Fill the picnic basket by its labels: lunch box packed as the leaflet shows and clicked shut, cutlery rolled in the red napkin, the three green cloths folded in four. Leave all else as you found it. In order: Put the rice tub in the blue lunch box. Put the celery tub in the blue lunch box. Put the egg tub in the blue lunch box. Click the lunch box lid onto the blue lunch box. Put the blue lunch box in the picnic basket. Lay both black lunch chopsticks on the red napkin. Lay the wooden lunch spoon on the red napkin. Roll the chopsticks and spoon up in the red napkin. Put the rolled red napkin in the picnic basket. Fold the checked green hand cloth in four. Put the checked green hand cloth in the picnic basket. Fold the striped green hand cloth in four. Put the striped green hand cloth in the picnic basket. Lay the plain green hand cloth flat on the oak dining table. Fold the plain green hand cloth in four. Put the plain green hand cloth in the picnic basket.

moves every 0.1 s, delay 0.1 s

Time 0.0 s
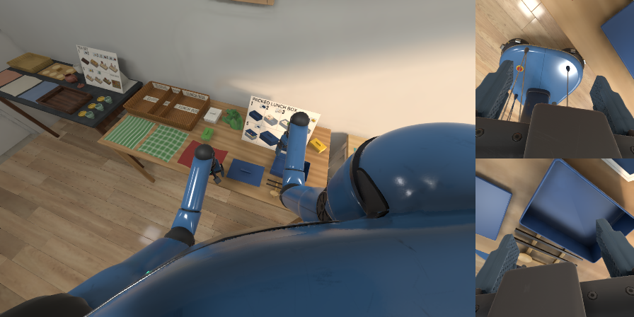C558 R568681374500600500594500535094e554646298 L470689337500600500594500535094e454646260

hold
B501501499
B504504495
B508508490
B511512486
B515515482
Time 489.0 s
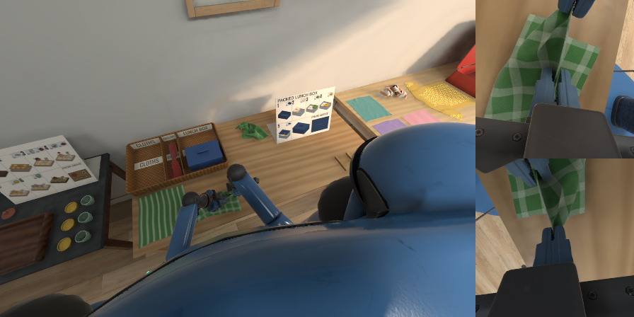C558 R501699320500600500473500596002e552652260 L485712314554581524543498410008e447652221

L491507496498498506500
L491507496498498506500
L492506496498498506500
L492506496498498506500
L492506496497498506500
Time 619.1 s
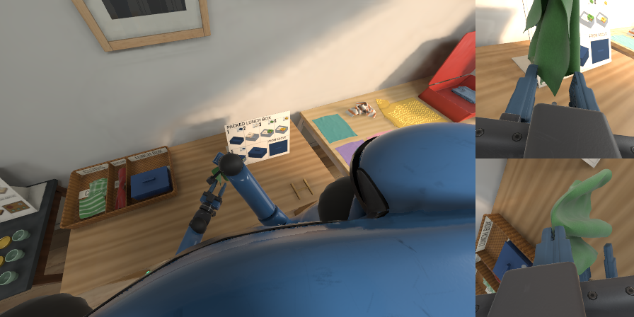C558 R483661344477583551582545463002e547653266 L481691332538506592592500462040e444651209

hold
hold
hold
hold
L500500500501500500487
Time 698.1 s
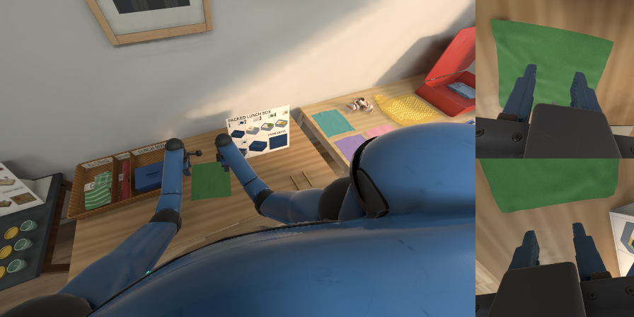C558 R486699359500600500488500599043e530646292 L433699352500600500488500599043e442640273

R500514500e500516500 L500514500e500515500
R500521500e500521500 L500521500e500520500
R500525500e500521500 L500525500e500520500
R500524500e500520500 L500524500e500520500
R500520500e500520500 L500520500e500520500
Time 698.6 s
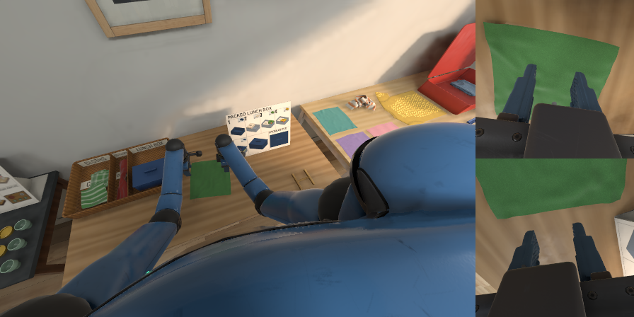C558 R486700359500600500488500599043e530646292 L433700352500600500488500599043e442640273

R500519500e500520500 L501519500e500520500
R500519500e500520500 L501519500e500520500
R500520500e500520500 L500520500e500520500
R500520500e500520499 L500519500e500520500
R500519499e500520499 L500519500e500520500
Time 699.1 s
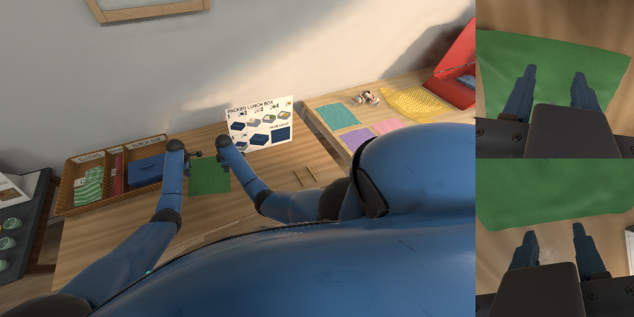C558 R486701359500600500488500599043e530647292 L433701352500600500488500599043e442641273

R500515499e500520500 L500515499e500520500
R500508500e500516500 L500508499e500516500
hold
hold
L500500500
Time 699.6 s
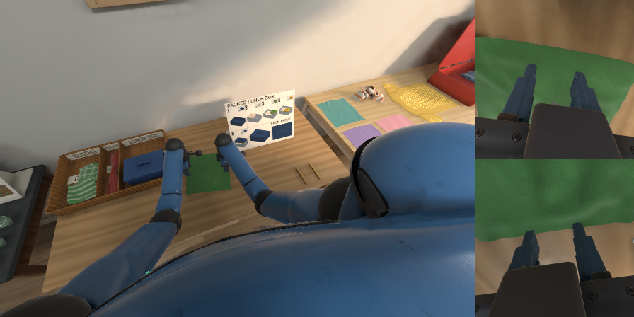C558 R486699359500600500488500599043e530646292 L433698352500600500488500599043e442640272

hold
hold
R500505500 L500505499
R499509500 L499509499
R499510500 L499510499
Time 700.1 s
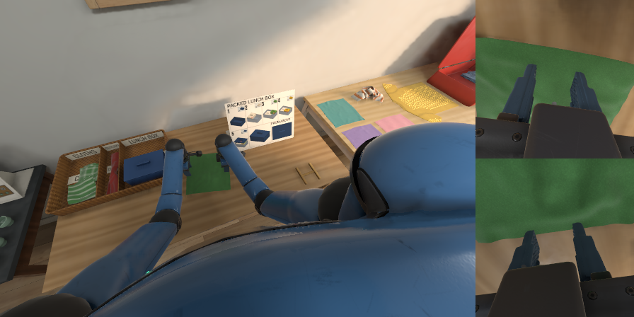C558 R486700359500600500488500599043e530646292 L433700352500600500488500599043e442640272

R499510500 L499510499
R499510500 L499510499
R499510500 L499510499
R499508500 L499508500
R500506500 L500506500
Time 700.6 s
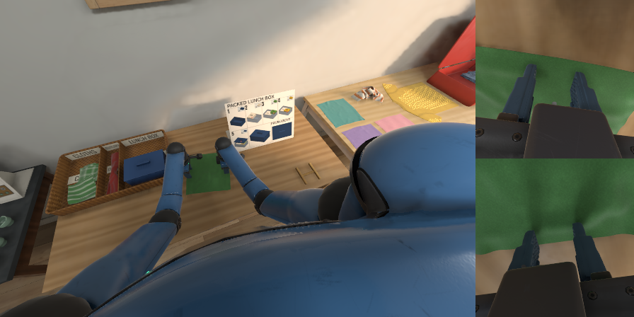C558 R485706359500600500488500599043e530646293 L433706352500600500488500599043e442640272

R500505500 L500505500
R500505500 L500506499
R500505500 L500505500
R500505500 L500504500
L500504500500500500497
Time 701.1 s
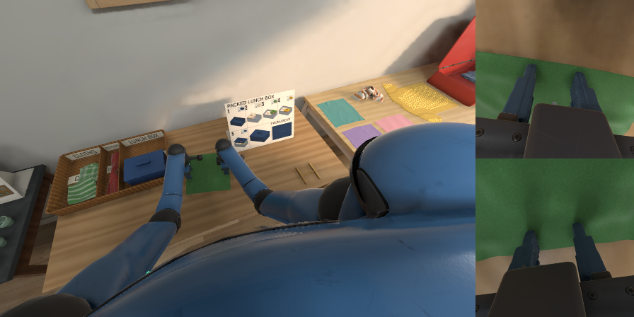C558 R485709359500600500488500599043e529646293 L432708352500600500488500599043e442640273

L500504500500500500496
L500504500500500500508
hold
hold
L500504499500500499503
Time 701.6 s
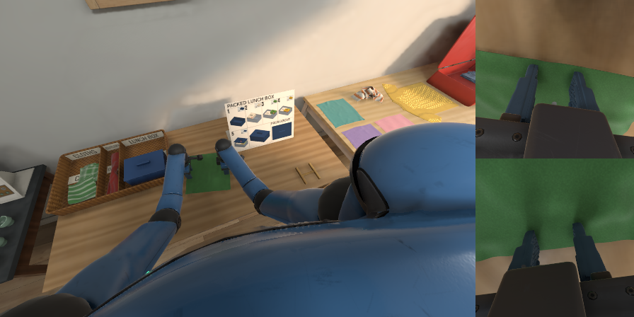C558 R485709359500600500488500599043e529646293 L432708353500600501488499599041e442640274

hold
hold
R500504500500500500490 L501504499500500500490
R500504500500500500490 L501504499500500500490
R500504500500500500490 L500504499499500500490
hold
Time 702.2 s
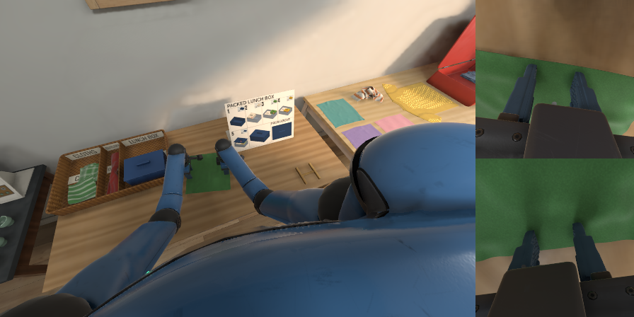C558 R485709360500600500488500599039e529646294 L432708353500600501488499599042e442639274

R501504500500500500503
L500504498500500500503
R501504499500500500490 L500504498500500500496
R501504499500500500490
R501504499500500500490
